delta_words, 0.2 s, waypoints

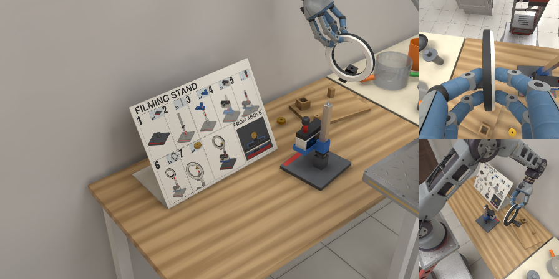R 359 701 1407, 54 75 -37, -64 8 -77, 9, tips 18 -12 145, 18 13 145, -18 13 146, -18 -12 145. Camera 1030, -1 60 80, 100 2 0

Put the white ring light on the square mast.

R left 9 up 23 near 29 tipnear 2 cw 17 tipleft 2 close 9t500527484i500462476m500462475r500538475
